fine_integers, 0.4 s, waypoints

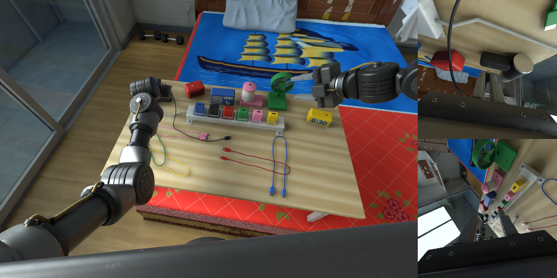R 573 -327 1007, 65 44 -62, -57 -27 -78, 47. L 769 130 844, 70 -10 -71, 15 99 0, 11. Base. Head -5 57. Camera 120 -7 1448, 55 -5 -84, -9 -100 0
57326,-32740,100733,-19643,11694,-4744,4727,76884,13006,84410,1772,23519,-681,1099,0,0,0,-915,9910

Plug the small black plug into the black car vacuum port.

57347,-32723,100702,-19645,11695,-4741,4727,78793,13147,83103,1778,23511,-665,35,1,-2,2,-915,9910
